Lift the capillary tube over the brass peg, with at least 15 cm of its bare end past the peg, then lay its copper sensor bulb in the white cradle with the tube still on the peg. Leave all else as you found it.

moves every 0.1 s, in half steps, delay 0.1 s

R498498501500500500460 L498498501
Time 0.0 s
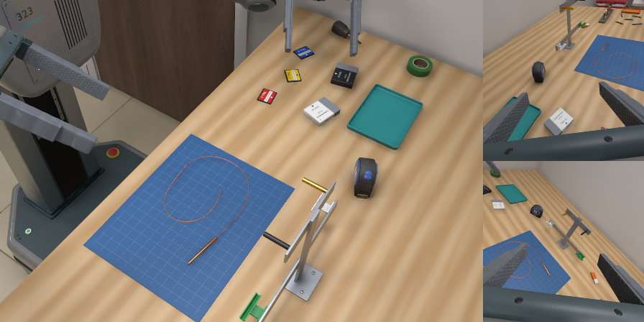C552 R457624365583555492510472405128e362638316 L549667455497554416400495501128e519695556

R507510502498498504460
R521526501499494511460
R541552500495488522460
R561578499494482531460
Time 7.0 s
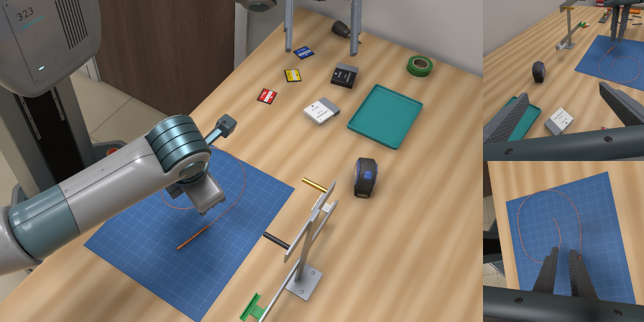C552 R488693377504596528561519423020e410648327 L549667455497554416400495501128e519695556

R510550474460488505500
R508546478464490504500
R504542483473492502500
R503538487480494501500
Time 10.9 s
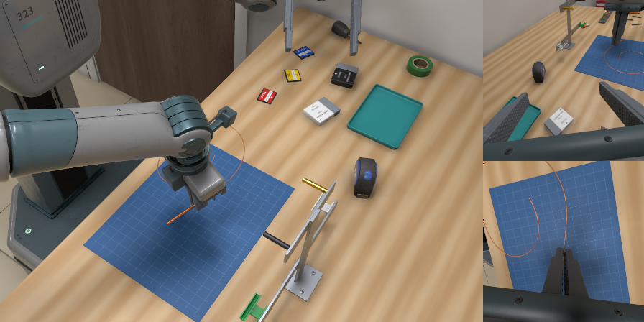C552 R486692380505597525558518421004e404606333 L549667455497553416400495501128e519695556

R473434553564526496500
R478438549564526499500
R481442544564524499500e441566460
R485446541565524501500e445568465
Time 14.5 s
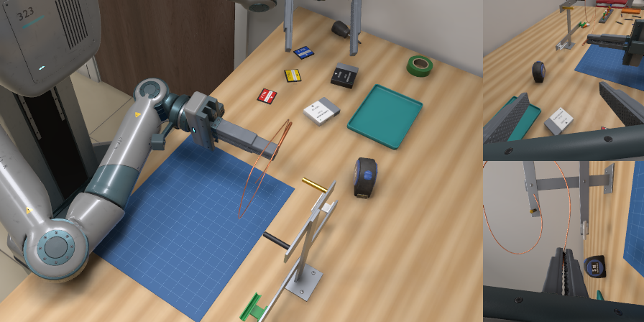C552 R523675393588502453509598520005e428692350 L549667455497554416400495501128e519695556

hold
hold
hold
hold
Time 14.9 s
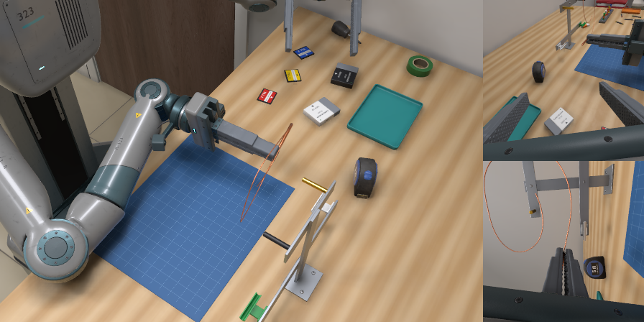C552 R523676392588502453509598520005e428692350 L549667455497554416400495501128e519695556

hold
hold
hold
hold
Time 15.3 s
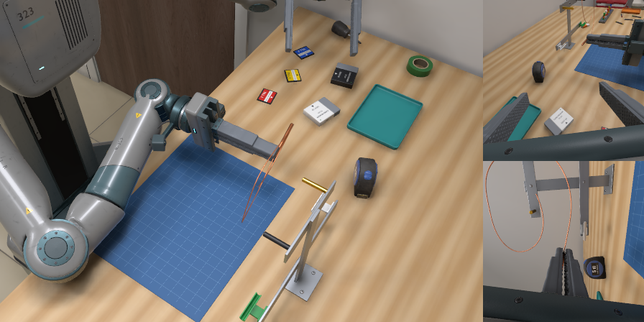C552 R523676392588502453509598520005e428692350 L549667455497554416400495501128e519695556

hold
hold
hold
hold
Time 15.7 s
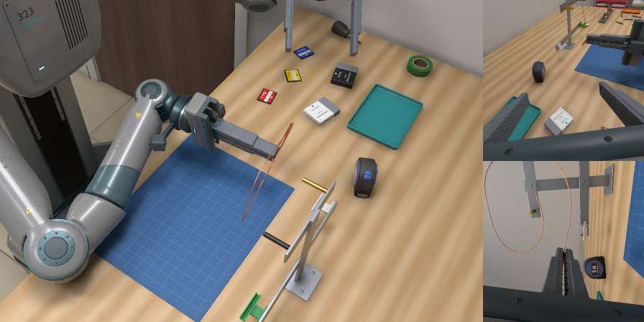C552 R523676392588502453509598520005e428692350 L549667455497554416400495501128e519695556

hold
hold
hold
hold
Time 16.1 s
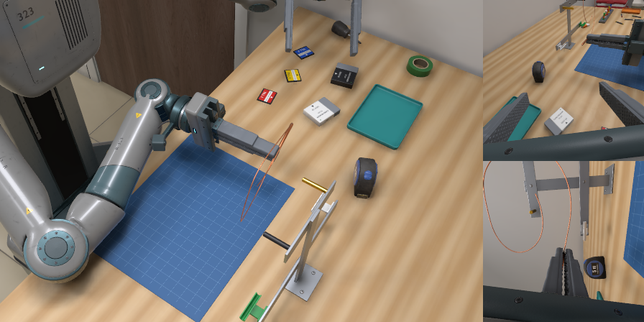C552 R523676392588502453509598520005e428692350 L549667455497554416400495501128e519695556

Re503490497
Re511462488
Re519434482
Re523414478
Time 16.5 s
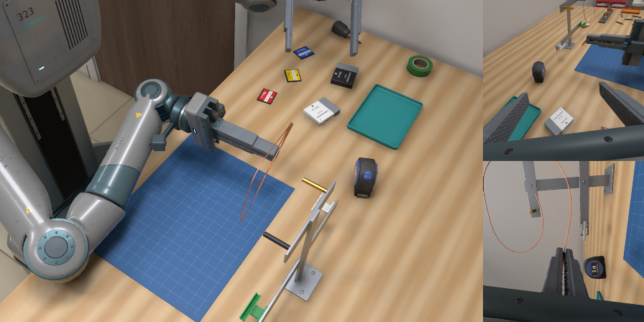C552 R523676392588501453509598520005e429687348 L549667455497554416400495501128e519695556

Re526404481
R497498497e527402486
Re527398488
Re527398496
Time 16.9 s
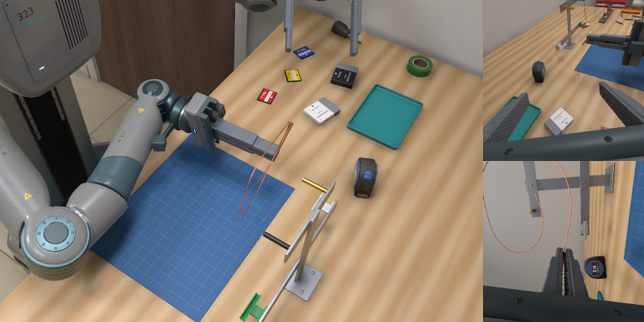C552 R523676392588501453509598520005e433672345 L549667455497554416400495501128e519696556

Re527400501
Re526404507
R496496498500502500500e526404510
Re521428513
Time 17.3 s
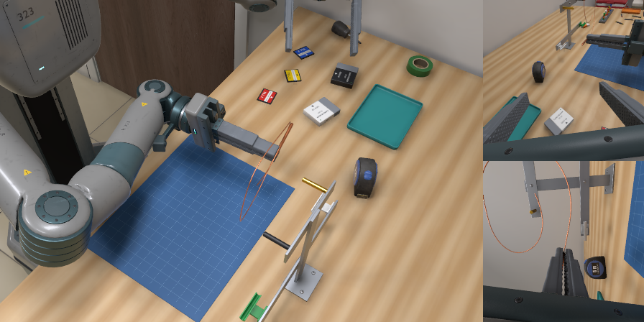C552 R523676392588501453509598520005e436660346 L549667455497554416400495501128e519695556

hold
hold
hold
hold
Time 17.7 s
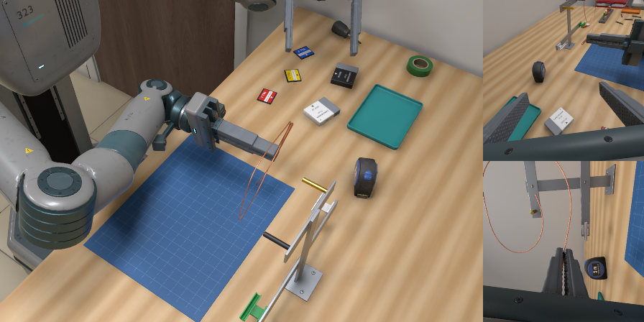C552 R523675392588501452509598520005e439651347 L549667455497554416400495501128e519695556

hold
R497498500
R499498498
R511498494
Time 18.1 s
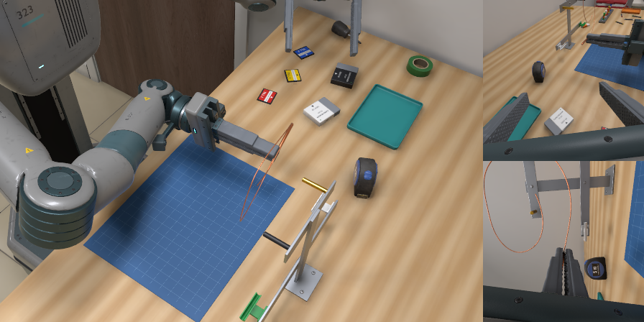C552 R523675392588501452509598520005e439651347 L549667455497554416400495501128e519695556

R527498486502502499500
R551498477503506497500e509498508
R568500470504508499500e514502514
R583500463504508499500e517502517
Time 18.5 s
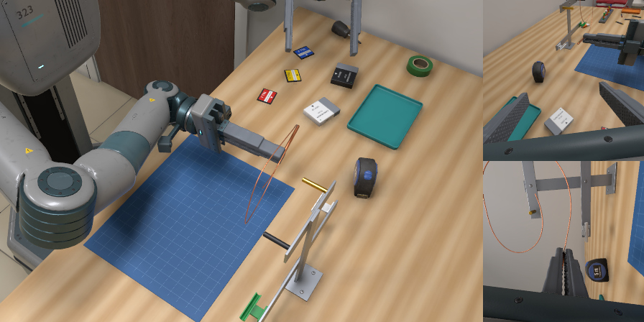C552 R527675391587501451510597520005e439651347 L549667455497554416400495501128e519695556

R589498460504508499500e518502519
R577500458505506496500e513502513
R555504457503506497500 Le502500496
R523510453
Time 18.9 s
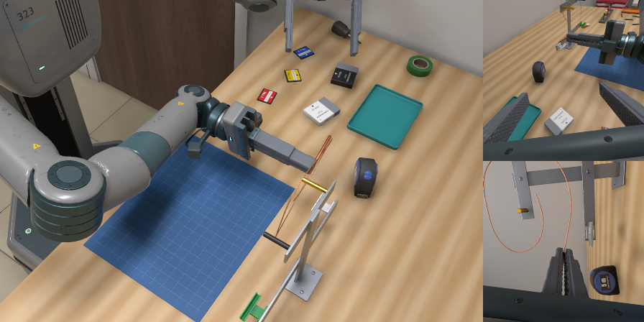C552 R543676384585502447512597522005e443651351 L549667455497554416400495501128e520696556

R492514452
R471522452
R461522452
R462522456
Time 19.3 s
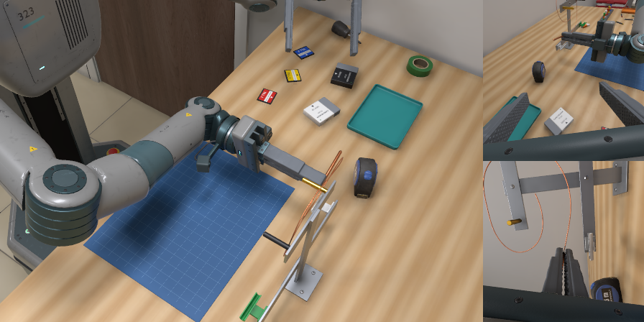C552 R542679376584502446513597522005e438652346 L549667455497554416400495501128e519695556

R464520460
R475516469497500503500
R487512477494500508500
R496510485489500515500
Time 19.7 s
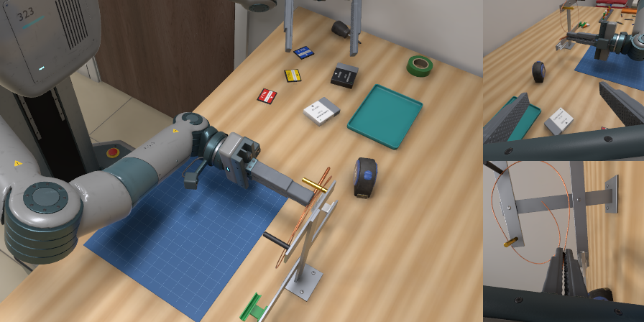C552 R538682370584502446512597522005e433654342 L549667455497554416400495501128e519695556

R501512486482500520500
R503514487479500525500e504474502
R504516486479498525500e505472503
R501518489482498520500e505478503
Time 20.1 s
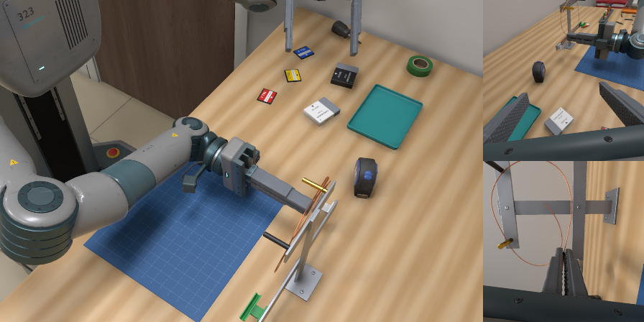C552 R538684368584505446503599514005e433651342 L549667455497554416400495501128e519695556

R501522492489498515500
R499520496494500508500
hold
R497504500
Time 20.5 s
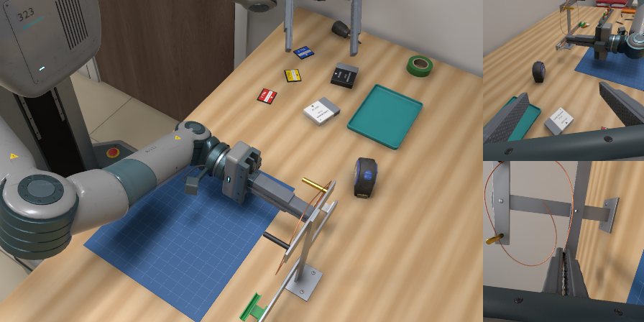C552 R539688367584509446493600506005e434649342 L549667455497554416400495501128e519696556

hold
hold
hold
R497502500501500504500
R497506500502500506500
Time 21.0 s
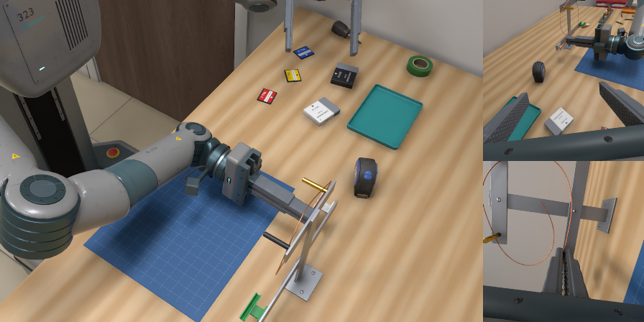C552 R539689367583509446493600505005e434649342 L549667455497554416400495501128e519696556

R498508501504500507500
R497510500504500507500
hold
R497504500503500503500
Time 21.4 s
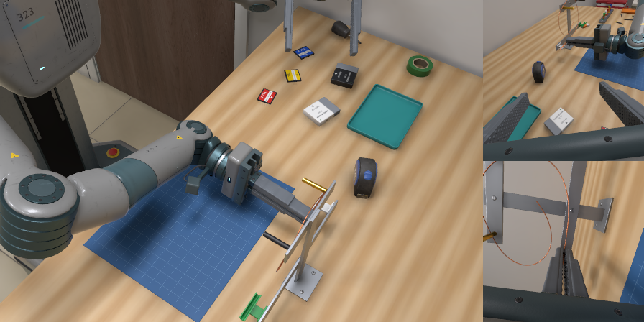C552 R539690367583513446489599507005e434649342 L549667455497554416400495501128e519696556

hold
R497500500501500502500
hold
hold
R499498498500500500510
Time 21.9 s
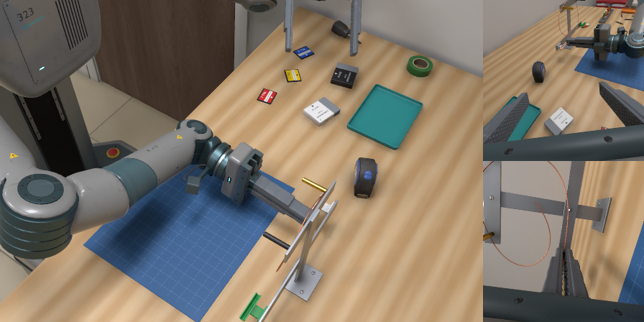C552 R539691367583514446488599508005e434649342 L549667455497554416400495501128e519696556

hold
hold
hold
hold
hold
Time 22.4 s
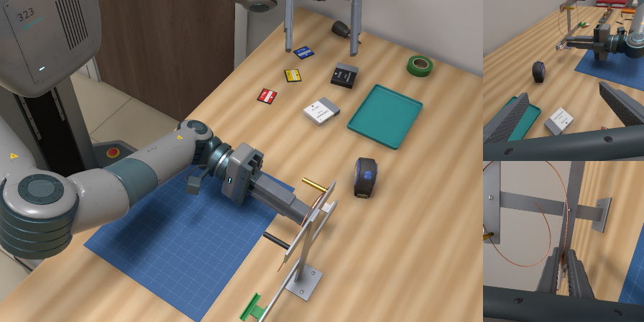C552 R539691367583515446488599508015e434649342 L549667455497554416400495501128e519696556

R489496506
R474494516
R459486526e499492498
R449474532
R442456537
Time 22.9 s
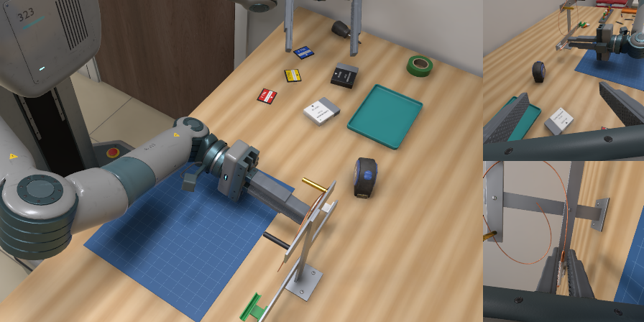C552 R535690369583515446488599508015e433647342 L549667455497554416400495501128e519695556

R438438541
R441434538
R449438532e500464503
R462456520
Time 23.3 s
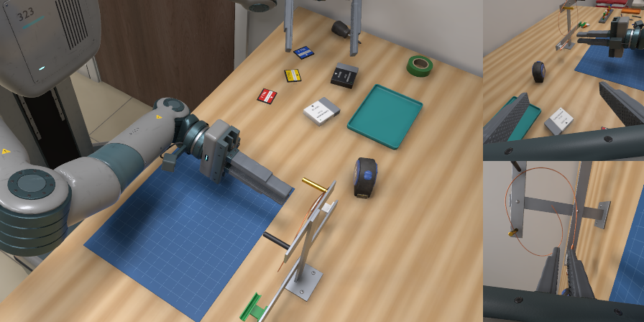C552 R527682375583515446488599508015e433644341 L549667455497554416400495501128e519695556

R479474512
hold
hold
hold
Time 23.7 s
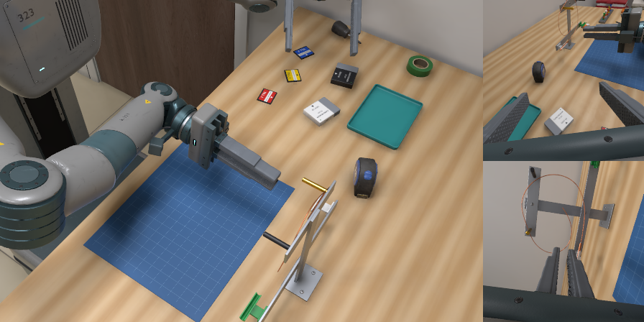C552 R523677378583515446488599508015e432640341 L549667455497553416400495501128e519696556

hold
hold
hold
hold
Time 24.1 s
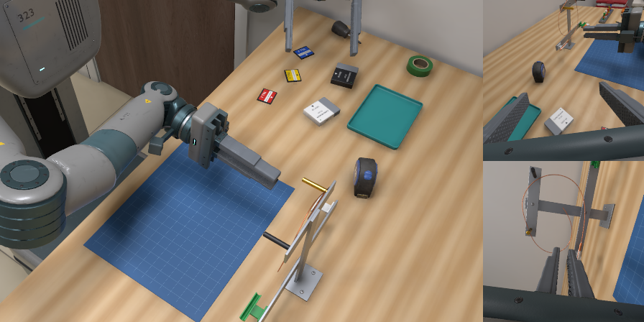C552 R523677378583515446488599508015e433640341 L549667455497554416400495501128e519696556

hold
hold
hold
hold
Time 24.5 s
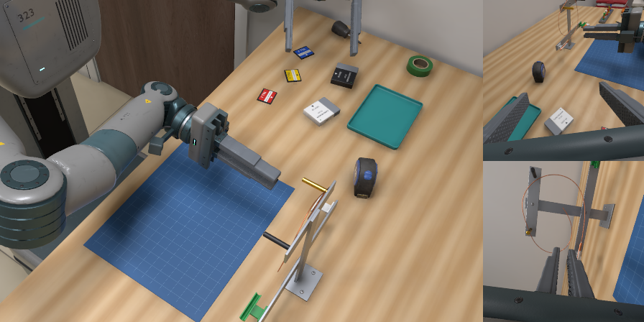C552 R523677378583515446488599508015e433640341 L549667455497554416400495501128e519696556

done
